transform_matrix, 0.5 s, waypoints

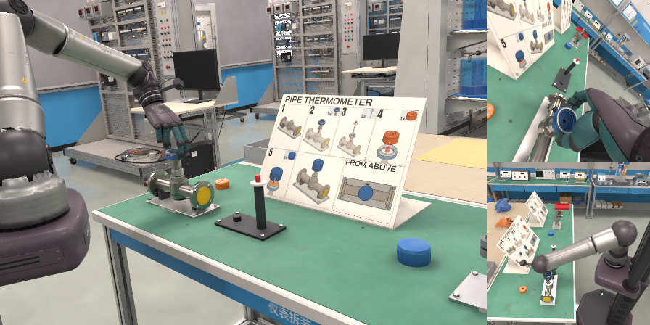R 391 298 951, 1 0 -100, 32 -95 0, 51, tips 17 13 125, 24 80 126, 6 79 125, -10 42 56, -22 42 51. Base. Camera 190 -858 1214, 31 92 -26, 94 -34 -8
matrix: 0.949 0.317 0.009 0.391 0.317 -0.949 0.002 0.298 0.009 0.001 -1.000 0.951; gripper: 0.051; thumb: 0.017 0.013 0.125; index: 0.024 0.080 0.126; middle: 0.006 0.079 0.125; ring: -0.010 0.042 0.056; little: -0.022 0.042 0.051
base: 0.000 0.000 0.000

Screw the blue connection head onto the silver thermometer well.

matrix: 0.835 -0.550 0.002 0.391 -0.550 -0.835 -0.005 0.299 0.005 0.003 -1.000 0.951; gripper: 0.037; thumb: 0.018 0.030 0.123; index: 0.023 0.070 0.125; middle: 0.006 0.069 0.123; ring: -0.010 0.043 0.056; little: -0.021 0.041 0.051
